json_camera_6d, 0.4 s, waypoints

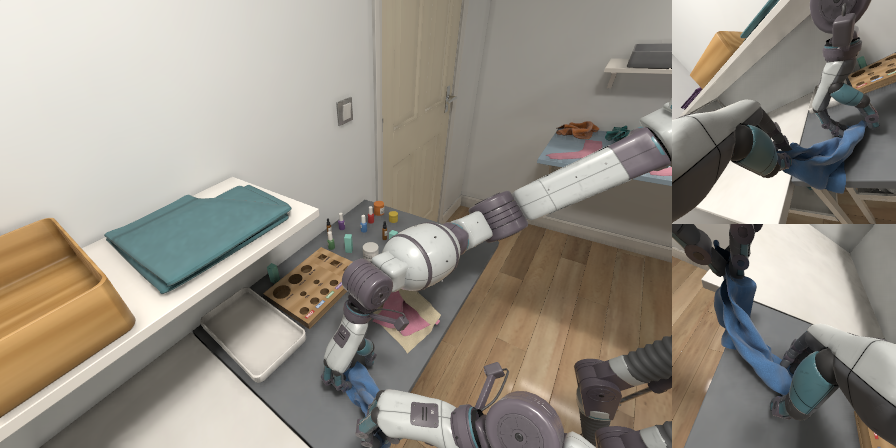R 50 356 758, 29 71 64, -79 56 -26, 55, tips 21 20 153, 29 95 155, 6 96 154. L 82 377 563, -27 74 61, 93 36 -1, 0, tips 22 -52 153, 30 -71 156, 6 -67 154. Base. Camera 755, -9 -82 -57
{"right": {"position": [0.050, 0.356, 0.758], "rotation": [0.544, 0.433, -0.719, -0.787, 0.559, -0.259], "gripper": 0.055, "thumb": [0.021, 0.020, 0.153], "index": [0.029, 0.095, 0.155], "middle": [0.006, 0.096, 0.154]}, "left": {"position": [0.082, 0.377, 0.563], "rotation": [0.229, -0.571, 0.789, 0.935, 0.355, -0.014], "gripper": 0.000, "thumb": [0.022, -0.052, 0.153], "index": [0.030, -0.071, 0.156], "middle": [0.006, -0.067, 0.154]}, "base": [0.000, 0.000, 0.000]}

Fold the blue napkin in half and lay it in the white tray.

{"right": {"position": [0.050, 0.357, 0.761], "rotation": [0.541, 0.436, -0.719, -0.788, 0.562, -0.253], "gripper": 0.056, "thumb": [0.021, 0.020, 0.153], "index": [0.029, 0.098, 0.155], "middle": [0.006, 0.095, 0.154]}, "left": {"position": [0.084, 0.376, 0.547], "rotation": [0.229, -0.571, 0.789, 0.935, 0.355, -0.014], "gripper": 0.000, "thumb": [0.022, -0.056, 0.151], "index": [0.030, -0.065, 0.154], "middle": [0.006, -0.066, 0.153]}, "base": [0.000, 0.000, 0.000]}
